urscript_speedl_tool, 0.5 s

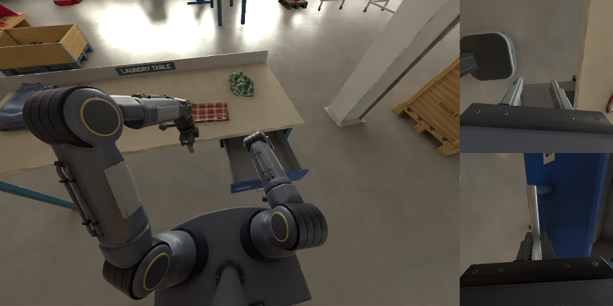R 242 888 313, -13 80 59, -16 -60 78, 14. L -177 594 420, 0 100 0, -3 0 100, 49. Base. Head -12 57. Camera 1570, 0 84 54, 100 0 0

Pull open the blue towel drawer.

speedl(in_tool([-0.001, 0.002, 0.001, 0.00, 0.00, 0.00]), a=5) # right
rq_move(197) # right
speedl(in_tool([-0.001, -0.001, 0.000, 0.00, 0.00, 0.00]), a=5) # left
rq_move(142) # left
set_base([-0.001, 0.000, -0.002])
set_head([0.00, 0.00])
